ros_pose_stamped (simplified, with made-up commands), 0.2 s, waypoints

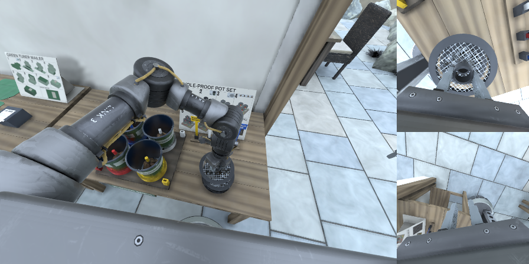R 411 -579 341, 0 0 -100, -91 -42 0, 26. L 402 -35 147, 1 0 -100, 75 -66 1, 43. Base. Camera 123 9 752, 60 9 -80, 14 -99 0
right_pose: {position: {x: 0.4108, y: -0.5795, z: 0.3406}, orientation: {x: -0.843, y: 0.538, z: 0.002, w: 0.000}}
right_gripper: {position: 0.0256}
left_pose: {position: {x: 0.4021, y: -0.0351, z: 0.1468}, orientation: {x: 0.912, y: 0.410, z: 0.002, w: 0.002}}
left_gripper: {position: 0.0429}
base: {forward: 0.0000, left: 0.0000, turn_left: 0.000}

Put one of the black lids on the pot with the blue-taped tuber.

right_pose: {position: {x: 0.4110, y: -0.5784, z: 0.3412}, orientation: {x: -0.843, y: 0.538, z: 0.002, w: 0.000}}
left_pose: {position: {x: 0.4170, y: 0.0060, z: 0.1789}, orientation: {x: 0.912, y: 0.410, z: 0.000, w: 0.000}}
left_gripper: {position: 0.0278}
